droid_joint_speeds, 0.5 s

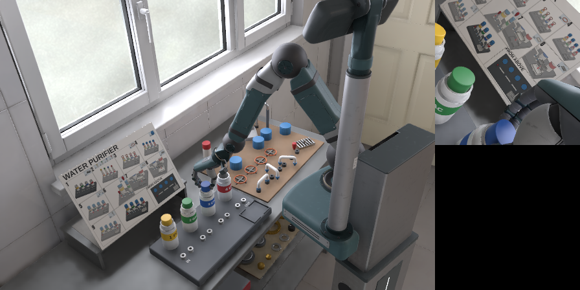R joints -31 26 130 -14 0, 460 260 170, 1 1 -100, 86 52 1, 29, tips 15 24 124, 21 68 125, 4 68 125. Torso joints 695. Base. Camera -541 889 1166, 67 -47 -57, -61 -79 -6

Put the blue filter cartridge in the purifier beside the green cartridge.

[0.00, 0.04, 0.00, -0.04, 0.00, 0.86, 0.000, 0.000, 0.000, 0.000, 0.000, 0.000, 0.000, 0.000, 0.000, 0.000, 0.000, 0.000, 0.000]
